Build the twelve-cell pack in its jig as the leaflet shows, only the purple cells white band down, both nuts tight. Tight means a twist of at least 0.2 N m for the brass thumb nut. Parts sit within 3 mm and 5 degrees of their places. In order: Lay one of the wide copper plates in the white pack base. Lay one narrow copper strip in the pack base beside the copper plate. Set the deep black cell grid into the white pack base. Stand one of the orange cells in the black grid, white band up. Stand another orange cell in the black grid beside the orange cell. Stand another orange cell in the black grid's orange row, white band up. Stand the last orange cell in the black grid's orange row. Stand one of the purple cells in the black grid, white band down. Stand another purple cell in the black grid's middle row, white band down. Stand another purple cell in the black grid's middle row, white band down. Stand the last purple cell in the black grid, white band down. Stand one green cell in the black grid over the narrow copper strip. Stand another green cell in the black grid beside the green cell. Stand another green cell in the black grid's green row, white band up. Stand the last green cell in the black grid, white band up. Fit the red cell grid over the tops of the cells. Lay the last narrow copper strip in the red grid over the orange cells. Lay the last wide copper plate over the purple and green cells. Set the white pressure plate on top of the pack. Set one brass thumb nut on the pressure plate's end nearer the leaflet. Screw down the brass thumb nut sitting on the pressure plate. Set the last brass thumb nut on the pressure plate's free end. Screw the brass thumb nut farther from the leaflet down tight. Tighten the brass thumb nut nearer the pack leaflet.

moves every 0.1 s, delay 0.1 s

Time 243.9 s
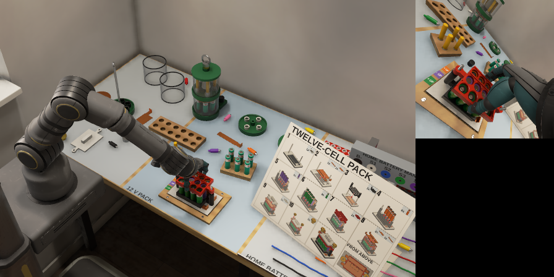C544 R489780497501600500556499583066t513500605i517578606m503579605e419680474

hold
hold
R500501501
hold
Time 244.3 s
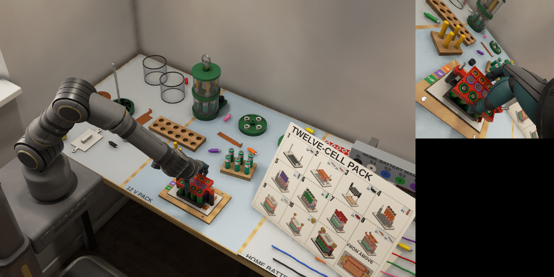C544 R489781497501600500556499583066t513500605i517578606m503579605e420680474

hold
Rt500512501i500492501m500496500
Rt500502500i500499500m500499500
Rt500499500i500501500m500501500
Rt500499500i500501500m500502500
Rt500499500i500502500m500502500
Rt500499500m500502500
Ri500501500
Rm500502500
Rt500499500i500501500
Rt500499500
Rt500499500i501501500
Rt500499500
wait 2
R500489500
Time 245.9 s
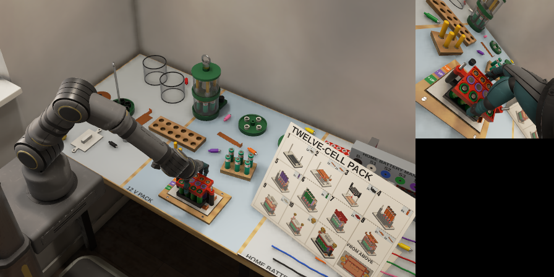C544 R489781497501600500556499583075t512495604i518583605m503583605e420680474

R500477500
R500466500
R500463501
R501472501
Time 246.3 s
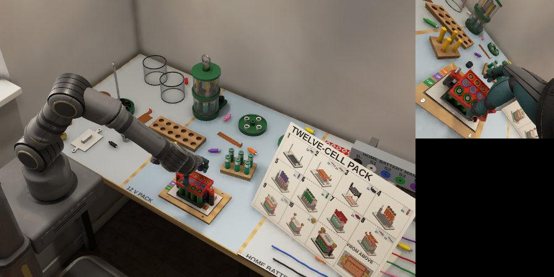C544 R489775497501600500556499583076t512495604i518583605m503583605e417678475

hold
hold
R500498500
hold
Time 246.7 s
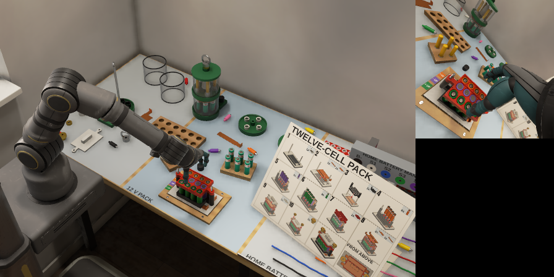C544 R489769497501600500556499583076t512495604i518583605m503583605e414676477

hold
Ri499501500m500499500
Rt500499500i498502500m500488499
Rt500497499i497504499m500465486
Rt500495499i496504499m501457467
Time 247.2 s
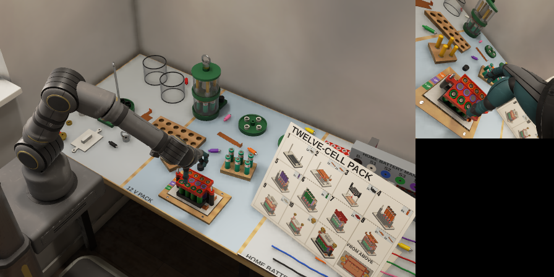C544 R489769497501600500556499583074t512494604i517585605m503576605e414676477

Rm502468461
Ri498502499m502486471
hold
Rm500499495
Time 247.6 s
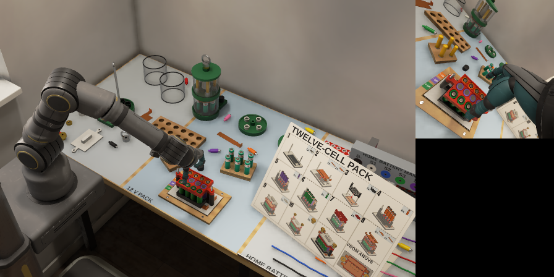C544 R489769497501600500556499583060t512490603i513588604m505537564e414676477

hold
R501492502t500505501i499491499m500500499
R502479505t500509500i499484491
R508475517t500511495i500484488
R516484535499501500500t500513489i501489489
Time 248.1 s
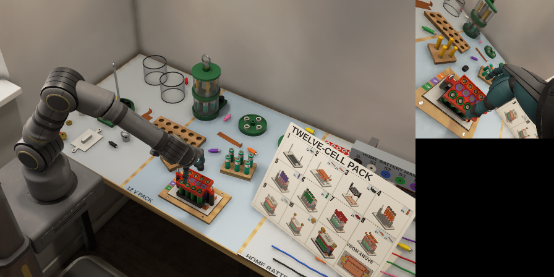C544 R489767498501600500556499583051t513494604i512579603m505537562e413675478

R524497553500502500500t500511487i501490494
R529506563500503500500t501511490i501490498
R531510568500504500500t501511495i500495499
R531511568500504500500t501508499i500499500
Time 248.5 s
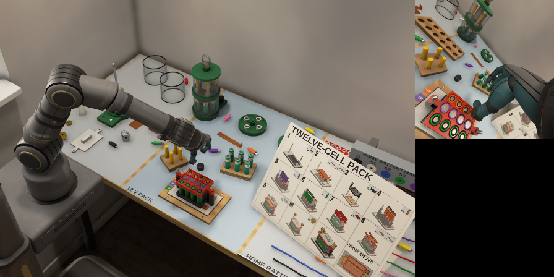C544 R495764511500600500558500582028t513509592i513564592m505537562e416676482

R531511569500504500500t500502499i501496499m500500499
R531511569500504500500t499498500i500498500m499500500
R531511569500504499500t500501500m500500501
R531512569500504499500m500500501
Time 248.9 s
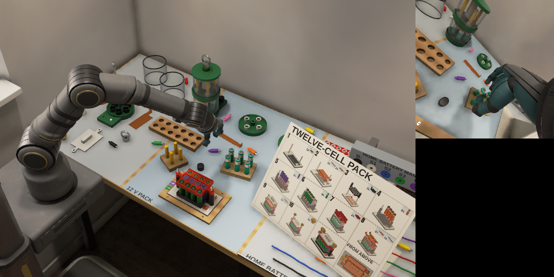C544 R505767532500600500561501579020t513515590i514560591m505537562e425683490

R530516567500505499500t501504500
R529523564500505499500t500502499i500497499m500500499
R525533554500504499500t500506498i501493498m500500497
R519545540500503499500t500501500i500499500m500500499
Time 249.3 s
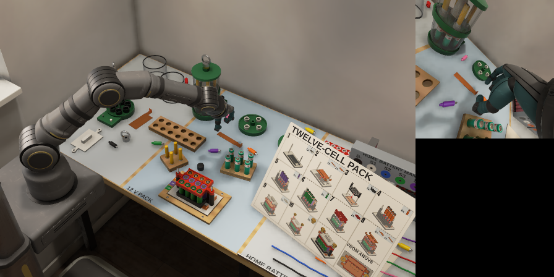C544 R515773555500600499565501576017t514518590i514559591m505537562e435698507

R511550524i499502501m500500501
R506549512i499504501
R502538504m500500501
hold
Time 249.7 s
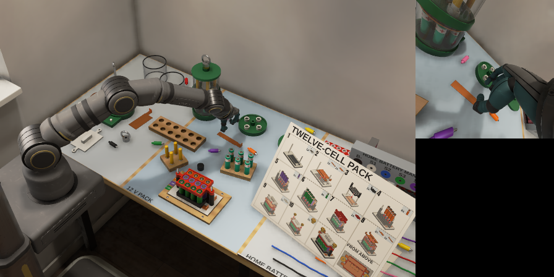C544 R519786563500600499567501575016t514519590i514559591m505537562e439708511

hold
hold
R500501500
hold
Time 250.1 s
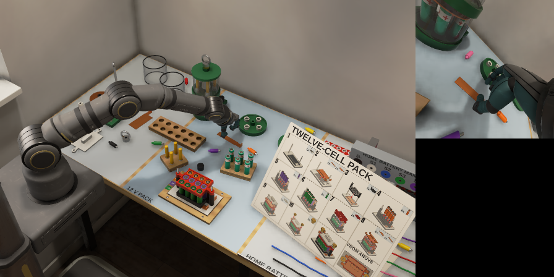C544 R519792564500600499567500575016t514519591i514560591m505537563e440711512

R500500500
hold
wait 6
R499510500501500500500
R499520500502500500500
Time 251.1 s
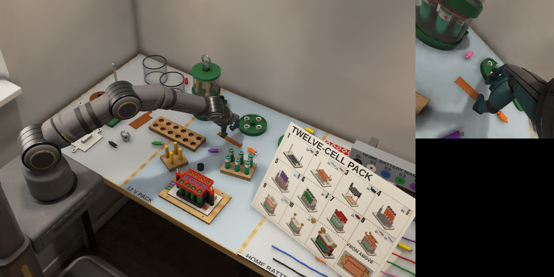C544 R519792564500600500567500575016t514519591i514560591m505537563e440711511

R499526500
R500524500
R500516499501500499500
hold
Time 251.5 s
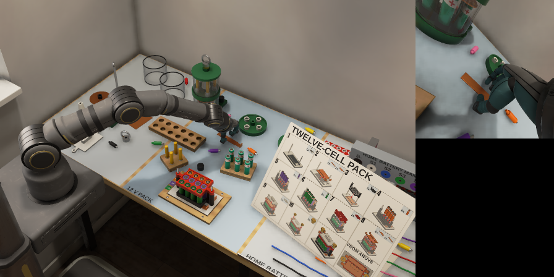C544 R519799564500600501567499575016t514519591i514560591m505537563e442715511

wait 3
R500501500
hold
hold
R500502500
hold
hold
Rt501503500i500498500
